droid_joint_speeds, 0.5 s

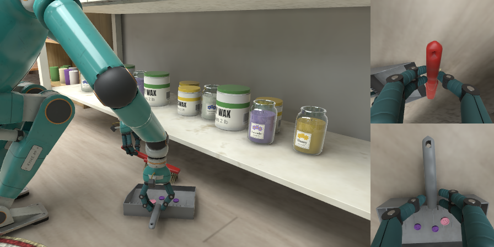R joints 37 59 -33 87 45 -55 -99, 365 -403 60, -5 -4 -100, -65 76 1, 26, tips 0 -22 146, 12 21 147, -12 21 147. L joints 110 19 -113 67 62 -32 -58, 507 -86 112, 10 -27 -96, 90 44 -3, 16, tips 0 17 145, 12 -16 146, -12 -17 146. Torso joints 25. Camera -159 -1048 628, 67 67 -32, 71 -71 2

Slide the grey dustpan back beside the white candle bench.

[0.00, 0.00, 0.00, 0.00, 0.00, 0.00, 0.00, 0.96, 0.000, 0.010, -0.002, 0.000, -0.015, 0.000, 0.000, -0.014, 0.000, -0.21, -0.07, 0.20, -0.14, -0.16, -0.41, 0.91, 0.99, 0.000, 0.006, 0.003, 0.000, -0.006, 0.002, 0.000, -0.006, 0.002, 0.000]
